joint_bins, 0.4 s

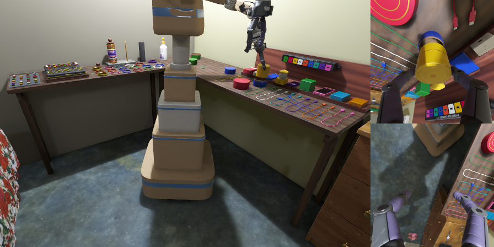R joints 122 56 -111 129 -83 17 111, 308 -340 1032, 0 0 -100, 64 77 0, 89, tips 0 -53 146, 0 53 146. L joints 80 1 -103 64 -58 -22 47, 512 61 856, 38 -8 -92, 22 98 0, 67, tips 0 44 146, 0 -40 146. Torso joints 549. Base. Camera 37 -1197 1142, 0 87 -49, 100 1 3

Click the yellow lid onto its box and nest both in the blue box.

128 128 128 128 128 128 128 181 128 128 128 128 128 128 125 128 127 127 133 126 126 106 128 128 128 128 128 128 128 128 128 128
